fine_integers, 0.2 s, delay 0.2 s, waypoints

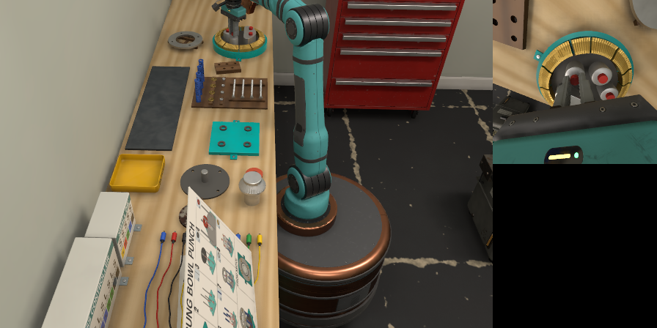R 527 -479 89, 1 -1 -100, 87 -49 1, 16. Camera -95 1352 1061, 22 -71 -67, -95 -30 1
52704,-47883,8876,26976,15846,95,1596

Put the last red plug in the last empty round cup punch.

52789,-47902,7259,27099,15906,42,11
